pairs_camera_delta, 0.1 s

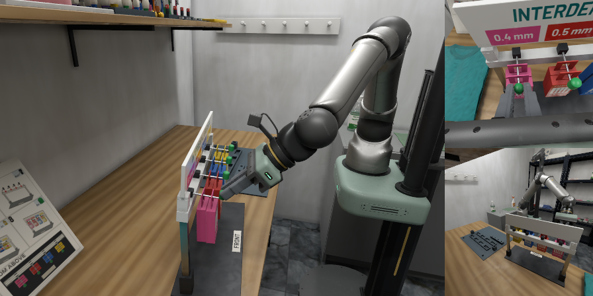R 11 92 619, -75 58 32, 10 -38 92, 14. Base. Camera 573, 1 -92 -38

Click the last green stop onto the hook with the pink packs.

position x=-6 y=-9 z=-2 rotation rx=-0.6 ry=+2.5 rz=-6.2 grip=-14 | base forward=+0 left=+0 turn_left=+0.0
